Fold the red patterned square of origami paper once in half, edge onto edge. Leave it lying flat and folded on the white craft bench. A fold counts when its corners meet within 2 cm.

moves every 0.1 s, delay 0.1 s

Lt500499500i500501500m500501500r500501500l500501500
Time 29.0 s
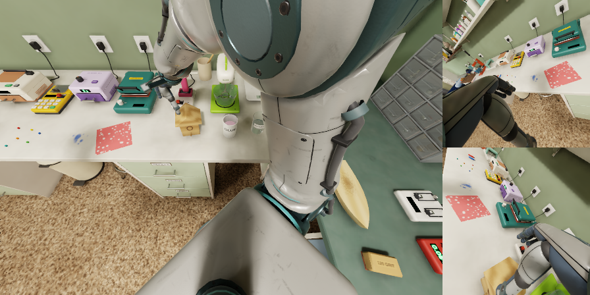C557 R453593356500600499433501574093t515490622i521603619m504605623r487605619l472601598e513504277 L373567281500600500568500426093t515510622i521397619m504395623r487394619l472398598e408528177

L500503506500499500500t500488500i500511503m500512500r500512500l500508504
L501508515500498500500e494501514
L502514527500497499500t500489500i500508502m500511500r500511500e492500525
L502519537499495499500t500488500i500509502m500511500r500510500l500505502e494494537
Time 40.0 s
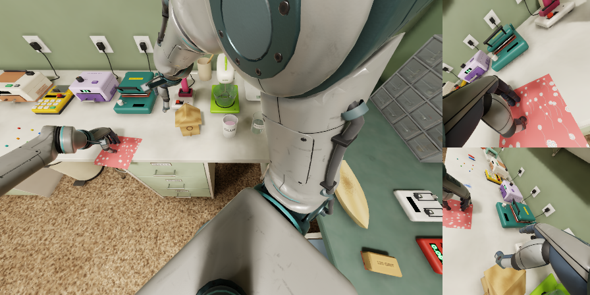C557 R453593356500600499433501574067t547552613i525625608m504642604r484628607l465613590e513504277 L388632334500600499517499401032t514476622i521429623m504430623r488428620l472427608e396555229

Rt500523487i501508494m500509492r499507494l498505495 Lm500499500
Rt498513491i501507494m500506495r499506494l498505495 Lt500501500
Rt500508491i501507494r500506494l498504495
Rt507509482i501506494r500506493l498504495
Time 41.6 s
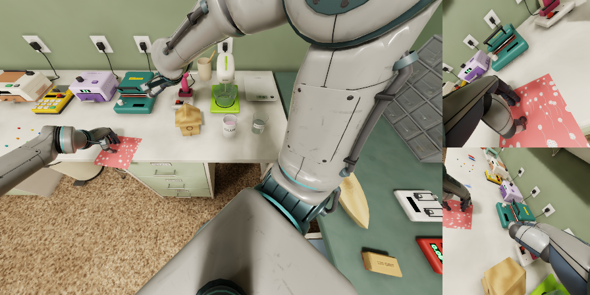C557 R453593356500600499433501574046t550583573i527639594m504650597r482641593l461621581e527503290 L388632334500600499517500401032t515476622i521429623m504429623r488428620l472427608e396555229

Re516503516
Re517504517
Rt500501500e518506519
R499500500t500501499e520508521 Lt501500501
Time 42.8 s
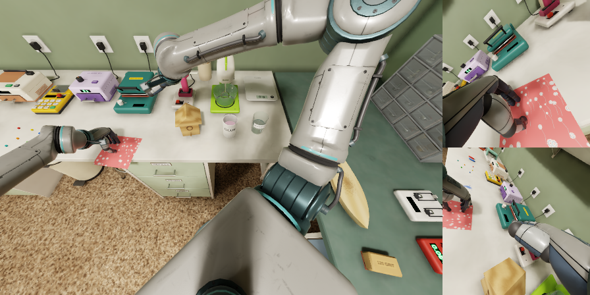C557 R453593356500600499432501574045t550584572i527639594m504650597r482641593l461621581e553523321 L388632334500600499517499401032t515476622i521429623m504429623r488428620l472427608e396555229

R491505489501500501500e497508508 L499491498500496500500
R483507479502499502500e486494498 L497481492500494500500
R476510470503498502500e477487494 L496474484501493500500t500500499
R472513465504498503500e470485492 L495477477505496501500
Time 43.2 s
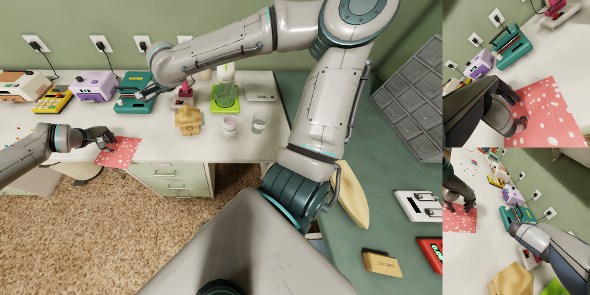C557 R446596348498600502431497573045t550584573i527639594m504650597r482641593l461621581e548522322 L388625331500600500525500403032t516476622i521429623m504429623r488428620l472427608e396549225

R470514463504498503500e466486491 L493486472510500502500
R469517463503498503500e463488490 L492492466514503503500t499500500
R470521463503497504500e460492490 L491493460515505503500
R474528468503497504500e459498493 L492494460513505503500
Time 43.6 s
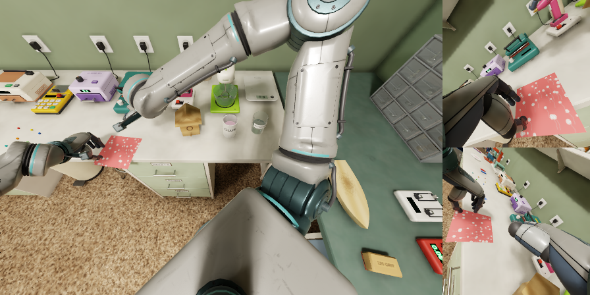C557 R433603333493599507429490570045t550584572i527639594m504650597r482641593l461621581e532517318 L384620317496598518521519404032t515476622i521429623m504429623r488428620l472427608e392547203

R478537475e457506498 L494495465511503502500
R483544484501500501500e459514504 L495497474509503501500
R489548493500500501500 L496498482506502501500
R494547498 L498500489503501501500
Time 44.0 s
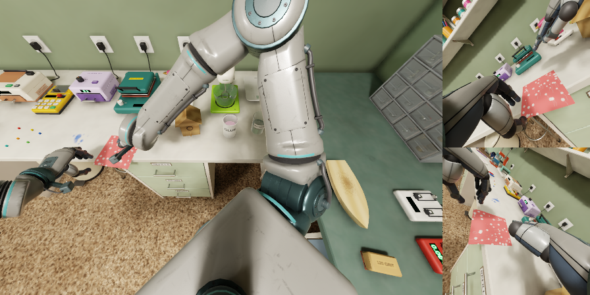C557 R426621325491599510429487569045t550584573i527639594m504650597r482641593l461621581e515522319 L382618305494594532517533407032t515476622i521429623m504429623r488428620l472427608e392554185

R497542500 L500500495
R497532501
R498524501
R499514501
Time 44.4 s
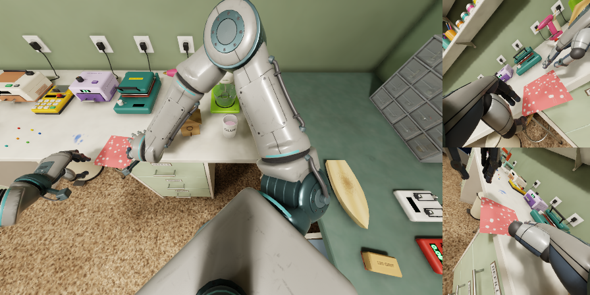C557 R425637325491599509429487569045t550584572i527639594m504650597r482641593l461621581e506531322 L382618304494594533516534407032t515476622i521429623m504429623r488428620l472427608e392554183

R500505500
hold
hold
hold
R501501500
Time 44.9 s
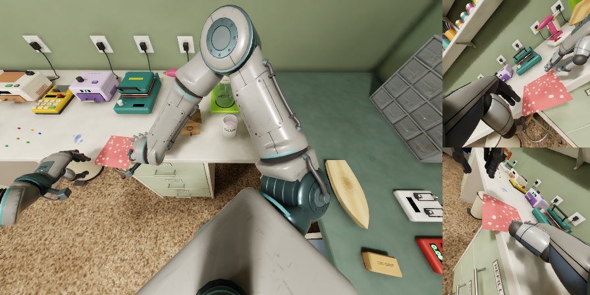C557 R424638325490599509429486569045t550584573i527639594m504650597r482641593l461621581e506532322 L382618304494594533516534407032t515476622i521429623m504429623r488428620l472427608e392554183

R502504500
R503505500
R502506501
R500506501
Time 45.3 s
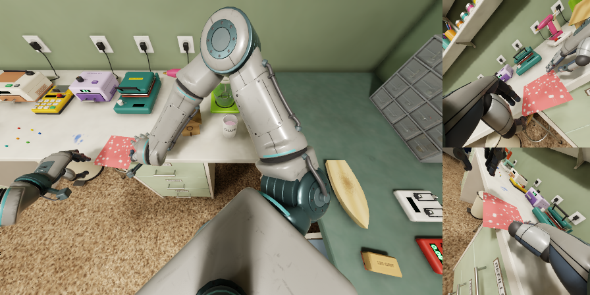C557 R425640325490599509429486569045t550584573i527639594m504650597r482641593l461621581e506533323 L382618304494594533516534407032t515476622i521429623m504429623r488428620l472427608e392554183

R499506500
R500506500
R500505500
R500505500
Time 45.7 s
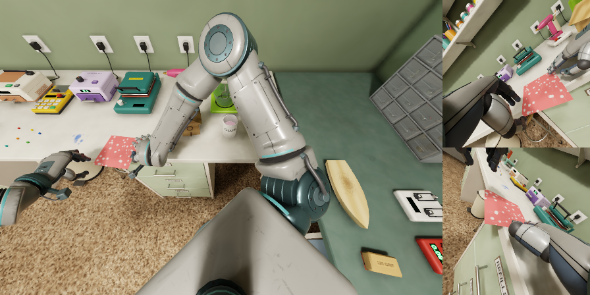C557 R425642325490599509429487569045t550584573i527639594m504650597r482641593l461621581e505535324 L382618304494594533516534407032t515476622i521429623m504429623r488428620l472427608e392554183

R500506500
R500506500
R500506500
R500506500
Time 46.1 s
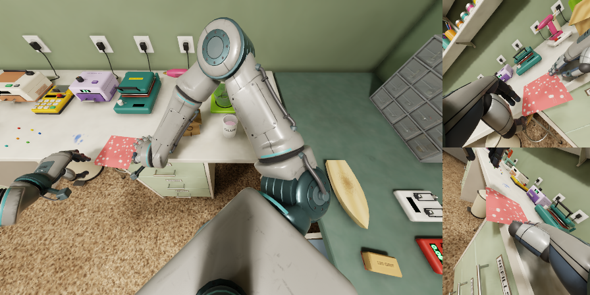C557 R425644325490599510429486569045t550584573i527639594m504650597r482641593l461621581e503536324 L382618304494594533516534407032t515476622i521429623m504429623r488428620l472427608e392554183

R500506499
R500499500
Ri500499501
hold
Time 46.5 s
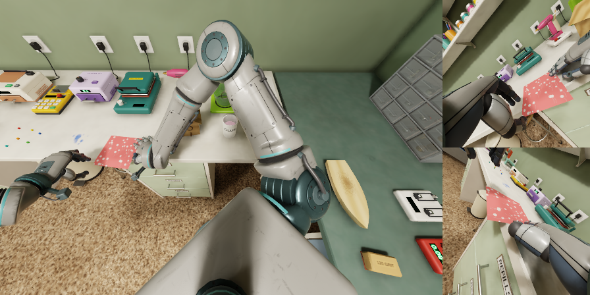C557 R425645325490599510429486569045t550584572i527639594m504650597r482641593l461621581e503536324 L382618304494594533516534407032t515476622i521429623m504429623r488428620l472427608e392554183

hold
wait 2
R500502499
R500503499
hold
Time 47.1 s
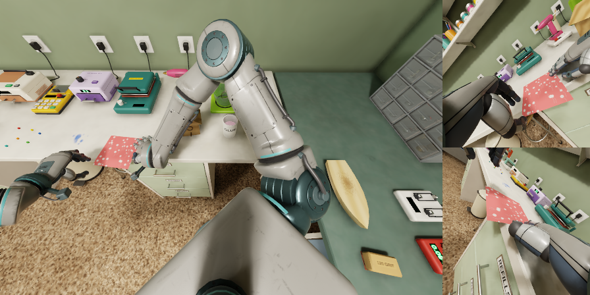C557 R425645325490599510429486569046t550584573i526639594m504651596r482641593l461621581e503537324 L382618304494594533516534407032t515476622i521429623m504429623r488428620l472427608e392554183

R500502500500500500500
hold
hold
L501503500503502500500
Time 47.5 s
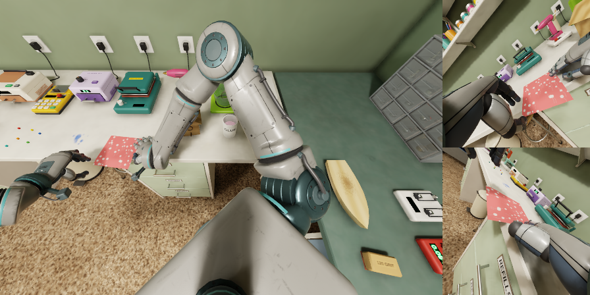C557 R425645325489599510429485569046t550584572i526639594m504651596r482641593l461621581e503537325 L382618304494594533516534407032t515476622i521429623m504429623r488428620l472427608e392554183

L502506500506504500500
L504510499509506500500
L505513499512508500500
L506515499514510500500
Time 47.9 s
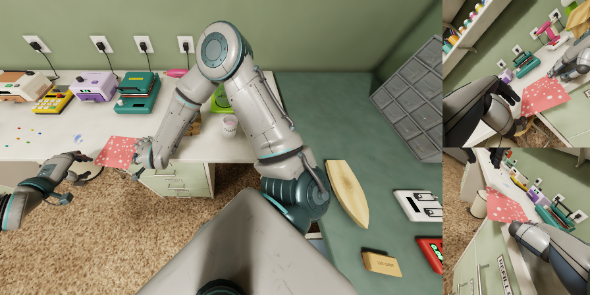C557 R425645325489599510429485569046t550584573i526639594m504651596r482641593l461621581e503537325 L384621304496590543510543410032t515476622i521429623m504429623r488428620l472427608e391561180

L505516499514510500500
L504516499515510500500
L505516499515510500500
L505515500515509500500
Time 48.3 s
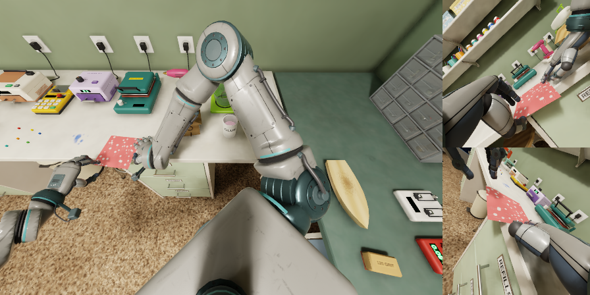C557 R425645325489599510429485569046t550584573i526639594m504651596r482641593l461621581e503537325 L386627305504579561497562421032t515476622i521429623m504429623r488428620l472427608e391573178

L505515502516507499500
L503517505517504499500
L502518508517501498500
L503514514513500498500
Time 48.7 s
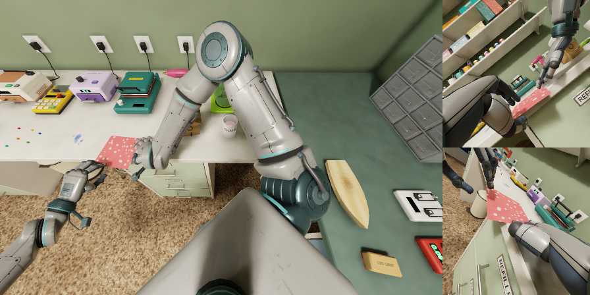C557 R425645325490599510429485569046t550584572i526639594m504651596r482641593l461621581e503537325 L388633307511562578491579439032t515476622i521429623m504429623r488428620l472427608e391582183

L503507519508500499500
L503502519
L502500516501499500500
L501499509
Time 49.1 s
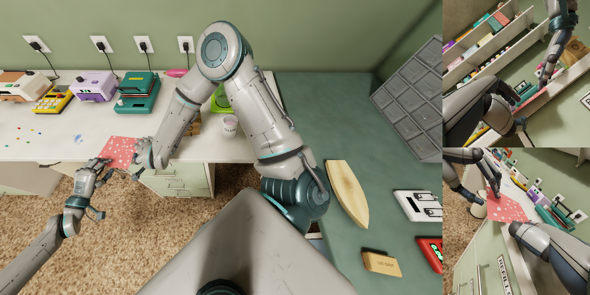C557 R425645325489599510429485569046t550584573i526639594m504651596r482641593l461621581e503537324 L389635315511553584493585447032t515476622i521429623m504429623r488428620l472427608e390587190

hold
hold
hold
Lt501493500i500507500m500508500
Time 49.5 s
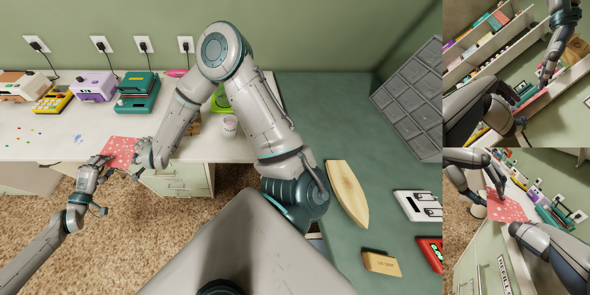C557 R425645325490599510429485569046t550584572i526639594m504651596r482641593l461621581e503537325 L390635316511553584493585447032t515476622i521429623m504429623r488428620l472427608e390587191

Lt503480499i501509500m500509501
Li501511499m500509501
Li500514497m500508500
hold
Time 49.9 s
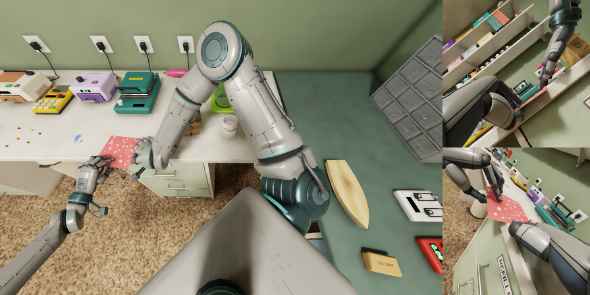C557 R425645325489599510429485569046t550584573i526639594m504651596r482641593l461621581e503537325 L390635316511553584493585447001t518457621i522443622m504440624r488428620l472427608e390587191

hold
hold
hold
hold
L500497501497500500500
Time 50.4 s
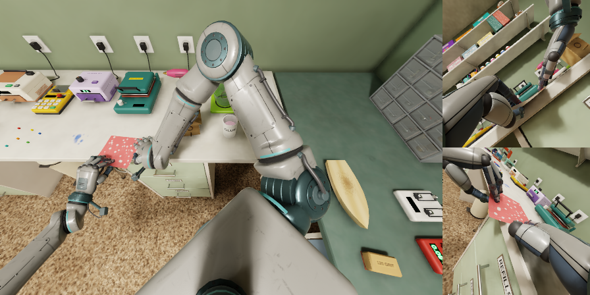C557 R425645325490599510429485569046t550584572i527639594m504651596r482641593l461621581e503537325 L390635316511554584493584447000t518458621i522444621m504442623r488428620l472427608e390587191

L500493502493500500500
L500487503489499500500
L500484505486499500500
L500482506484499501500
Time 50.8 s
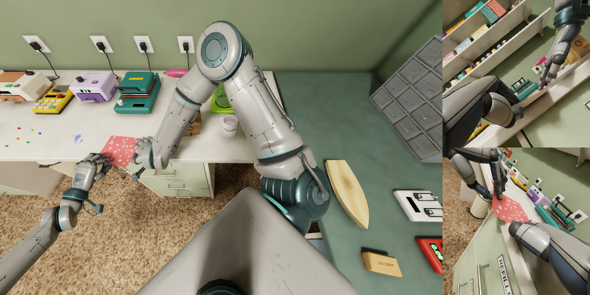C557 R425645325489599510429485569046t550584573i526639594m504651596r482641593l461621581e503537325 L390631317510565575494576435000t518458621i521444621m504442623r488428620l472427608e389581189

L501482507483499501500
L502483509483499501500
L502485510483499501500
L503487512483499501500
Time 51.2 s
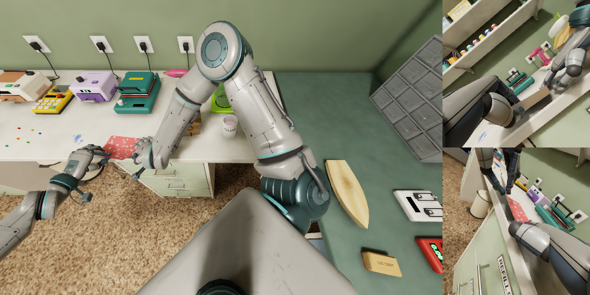C557 R425645325490599510429485569046t550584573i526639594m504651596r482641593l461621581e503537325 L390625320508582557493557418000t518458621i521445621m504442623r488428620l472427608e388566195

L502488512483499501500
L501489513483498502500
L500489513483498502500
L501490514482498502500
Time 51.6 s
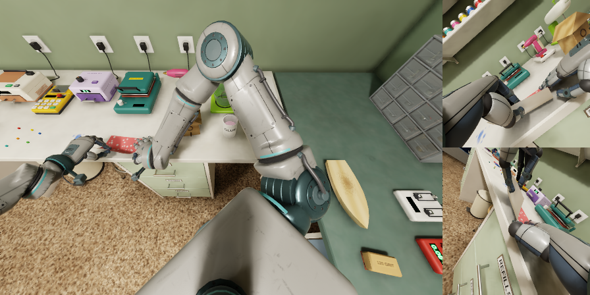C557 R425645325490599510429485569046t550584572i526639594m504651596r482641593l461621581e503537325 L390620324505595532495532406000t518458621i521445621m504442623r488428620l472427608e397539214

L501491514482498503500
L502493515482499503500
L503497515483499502500
L503498518483498502500
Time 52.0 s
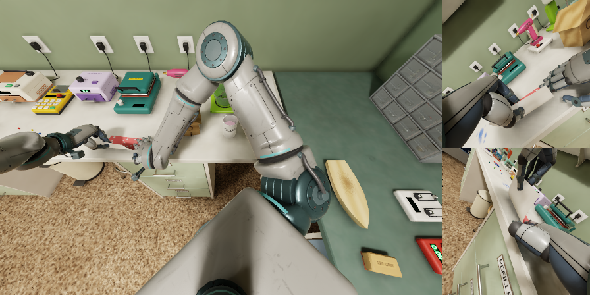C557 R425645325490599510429485569046t550584573i527639594m504651596r482641593l461621581e503537325 L390618329501600507496507400000t518458621i521445621m504442623r488428620l472427608e420525238

L504500521483498502500
L505504522483498502500
L505508522484498502500
L504512521487499502500e508533526
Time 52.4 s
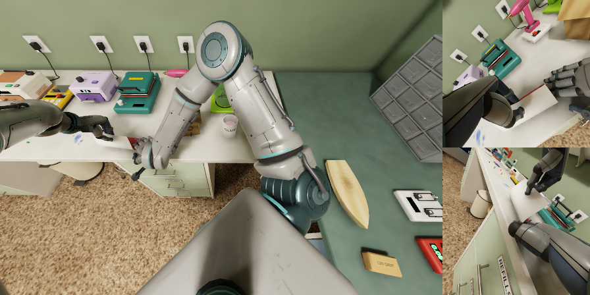C557 R425645325490599510429485569046t550584573i527639594m504651596r482641593l461621581e503537324 L392619337498599485499485401000t518458622i521445621m504442623r488428620l472427608e434534256

L503516518490500502500e498532518
L502516511494500501500e495523510
L501513506497499501500e496514505
L500508502
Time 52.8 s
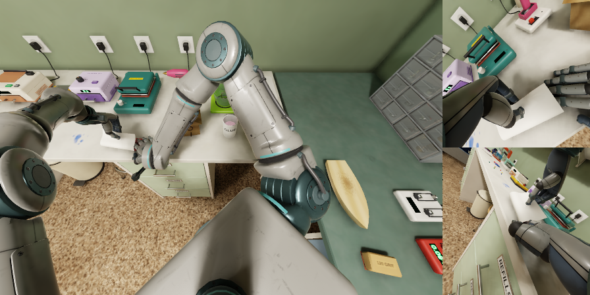C557 R425645325490599510429485569046t550584573i527639594m504651596r482641593l461621581e503537325 L393625342497596474499474403000t518458622i521445621m504442623r488428620l472427608e433545261

L500503501
hold
hold
hold
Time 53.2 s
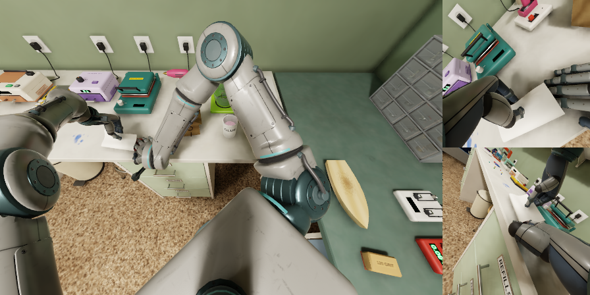C557 R425645325490599510429485569046t550584573i527639594m504651596r482641593l461621581e503537325 L393626342496596474500474403000t518458622i521445621m504442623r488428620l472427608e432545261

R501497500499499499500
R504494500
R509494498499499499500
R515496496
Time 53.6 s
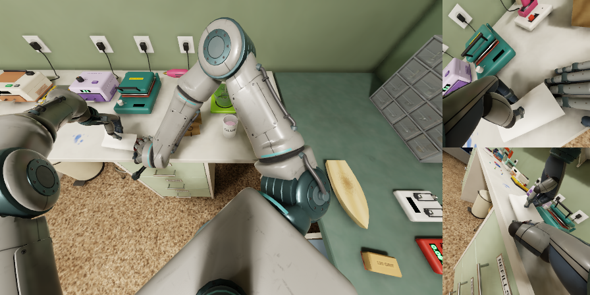C557 R427644325490599509428487568045t550584572i527639594m504650597r482641593l461621581e505535325 L393626342496597474500474403000t518458622i521445621m504442623r488428620l472427608e432545261

R517497494
R516497494500499501500
R514492492502494503500
R512487489504488505500
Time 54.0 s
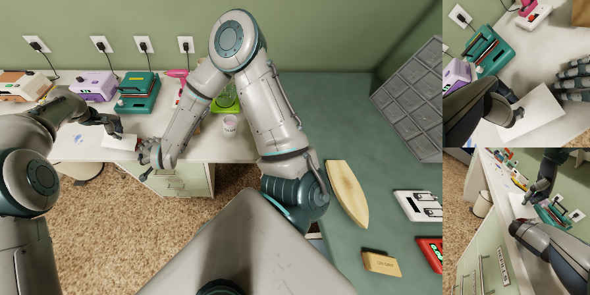C557 R434641322488599510426485565045t550584573i527639594m504650597r482641593l461621581e511533326 L393626342496597474500474403000t518458622i521445621m504442623r488428620l472427608e432545261

R508484487505486506500
R503485488505486507500
R495490491503485507500
R487495495502485508500
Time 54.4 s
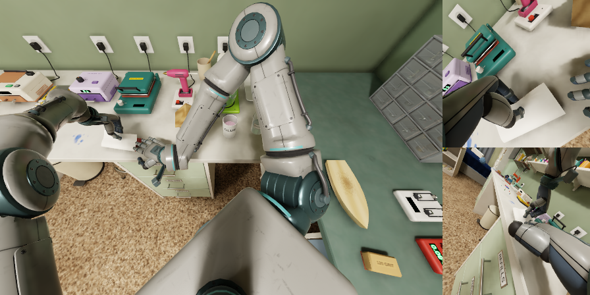C557 R434635317476596512416473547045t550584573i527639594m504650597r482641593l461621581e520534330 L393626342496597474500474403000t518458622i521445621m504442623r488428620l472427608e432545261

R479499498501486508500
R472501499500486508500e507530517
R468502501499487507500e514549524
R467503505499490506500e518560525
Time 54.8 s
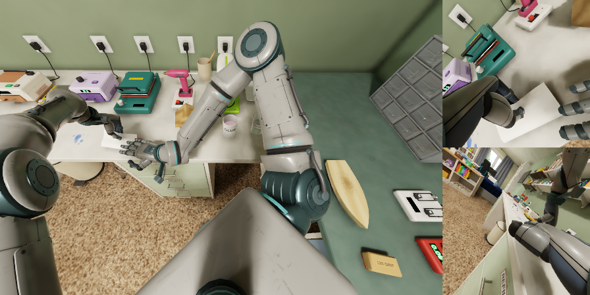C557 R421635316463593506411462527045t550584573i527639594m504650597r482641593l461621581e524546337 L393626342496597474500474403000t518458622i521445621m504442623r488428620l472427608e433545261

R466504511499495505500e502547514
R466507513e487527504 L499501500
R472513510499500501500e486527502 L499502499e495501499
R482519507e496536503 L499502499e494500497
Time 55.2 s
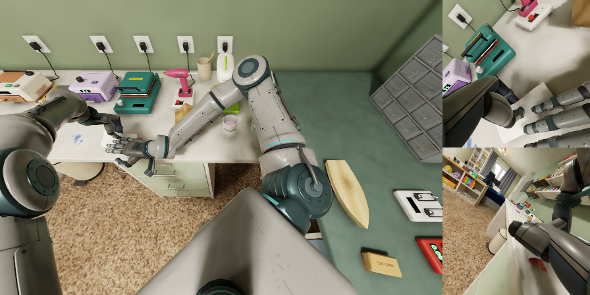C557 R410639320460592504411460524045t550584573i527639594m504650597r482641593l461621581e521562341 L393626342496596474499474403000t518458622i521445621m504442623r488428620l472427608e432545261

R493518504499500501500e504538504 L500501501
R499514503e507530502
R500508502e505517501 L501500500
R500503500e501506500
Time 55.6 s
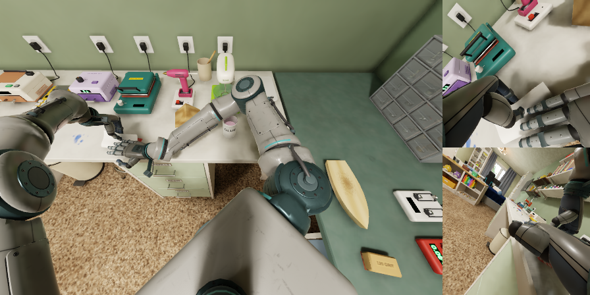C557 R408645321459591503412460524045t550584572i527639594m504650597r482641593l461621581e522574342 L393627342496596474500474403000t518458622i521445621m504442623r488428620l472427608e431545261

Re501503500
hold
hold
L500500501t497510501i500493502m500495500r500509500l500509500
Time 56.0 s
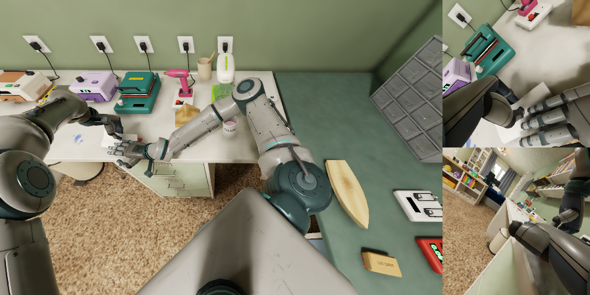C557 R408645321459591503412460524045t550584573i527639594m504650597r482641593l461621581e523575342 L393627342496597474500474403000t518458622i521445621m504442623r488428620l472427608e431545261

L500500502501500500500t497521500i500483502m500487500r500500499l501500500
L499498502503501499500t497522500i499481502l500498500e493498496
L499495503506501499500t499511500i499490501e490493492
L496493504510502498500t500502500
